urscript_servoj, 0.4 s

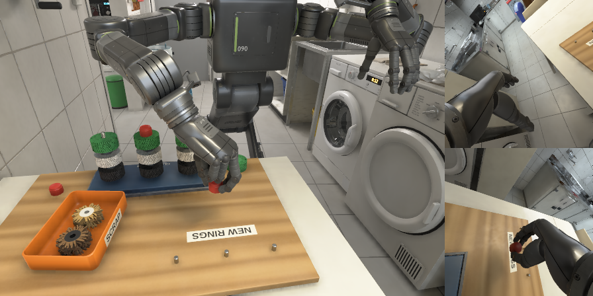R joints 90 44 -91 70 110 -54 -39, 610 -232 115, 0 -1 -100, 55 83 -1, 20, tips 15 28 124, 24 63 126, 6 62 125, -10 42 56, -22 41 51. L joints 82 47 -57 119 59 -100 60, 482 184 259, 0 0 -100, -100 0 0, 96, tips 15 12 123, 21 -106 124, 4 -106 125, -13 -107 122, -28 -104 102. Torso joints 246. Base. Camera 1007 -305 421, -85 18 -49, 20 98 1
servoj([1.5640, 0.7707, -1.5831, 1.2144, 1.9171, -0.9432, -0.6818]) # right
rq_move(202) # right
set_thumb([0.015, 0.028, 0.124]) # right
set_index([0.024, 0.063, 0.126]) # right
set_middle([0.006, 0.062, 0.125]) # right
set_ring([-0.010, 0.042, 0.056]) # right
set_little([-0.022, 0.041, 0.051]) # right
servoj([1.4385, 0.8157, -0.9864, 2.0796, 1.0356, -1.7372, 1.0464]) # left
rq_move(0) # left
set_thumb([0.015, 0.012, 0.123]) # left
set_index([0.021, -0.106, 0.124]) # left
set_middle([0.004, -0.106, 0.125]) # left
set_ring([-0.013, -0.107, 0.122]) # left
set_little([-0.028, -0.104, 0.102]) # left
set_torso([0.246])
set_base([0.000, 0.000, 0.0000])

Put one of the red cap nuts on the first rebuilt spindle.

servoj([1.5629, 0.7600, -1.4282, 1.1199, 2.1099, -1.4826, -1.3762]) # right
rq_move(241) # right
set_thumb([0.017, 0.043, 0.120]) # right
set_index([0.022, 0.054, 0.123]) # right
set_middle([0.005, 0.056, 0.123]) # right
set_ring([-0.011, 0.042, 0.056]) # right
set_little([-0.021, 0.041, 0.051]) # right
set_base([0.000, 0.000, -0.0001])
